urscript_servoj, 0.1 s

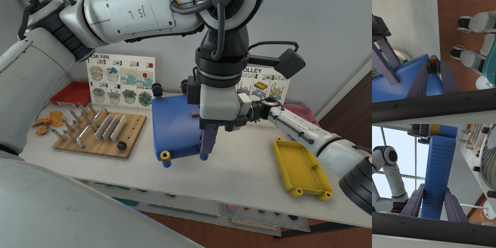R joints 70 4 -87 40 -13 88 -15, 438 127 276, -57 82 1, 0 1 -100, 44. L joints 101 25 -77 115 -73 102 -159, 338 62 324, 0 0 -100, -95 -31 0, 27. Torso joints 372. Base. Head 23 48. Camera 143 31 599, 62 26 -74, 39 -92 0
servoj([1.2270, 0.0710, -1.5247, 0.6948, -0.2215, 1.5392, -0.2533]) # right
rq_move(167) # right
servoj([1.7659, 0.4355, -1.3410, 2.0049, -1.2753, 1.7756, -2.7799]) # left
rq_move(202) # left
set_torso([0.372])
set_base([0.000, 0.000, 0.0000])
set_head([0.4006, 0.8369])

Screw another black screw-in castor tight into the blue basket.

servoj([1.2263, 0.0774, -1.5243, 0.7080, -0.2217, 1.5302, -0.2562]) # right
rq_move(185) # right
servoj([1.7692, 0.4311, -1.3430, 2.0021, -1.2759, 1.7797, -2.7755]) # left
rq_move(152) # left
set_base([0.000, 0.000, 0.0003])
